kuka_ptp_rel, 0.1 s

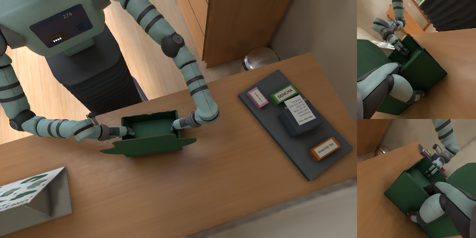R joints 39 25 -37 98 73 -75 4, 473 -11 28, 4 10 -99, 41 91 11, 22, tips 13 27 103, 18 61 105, 4 62 105. L joints 67 32 -50 31 143 -106 -73, 563 198 18, -4 -12 -99, 32 94 -13, 4, tips 10 -30 104, 18 -46 105, 4 -48 104. Torso joints 249. Base. Camera 842 67 983, -31 15 -94, 51 86 -3

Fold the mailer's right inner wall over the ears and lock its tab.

R: PTP_REL {A1 0.55, A2 -0.04, A3 -0.28, A4 -0.17, A5 0.12, A6 -0.79, A7 0.76}
R: GRIP(7.1)
R: SET_thumb({thumb_x 0.4, thumb_y 1.5, thumb_z -0.1})
R: SET_index({index_x 0.3, index_y -1.5, index_z -0.5})
L: GRIP(0.0)
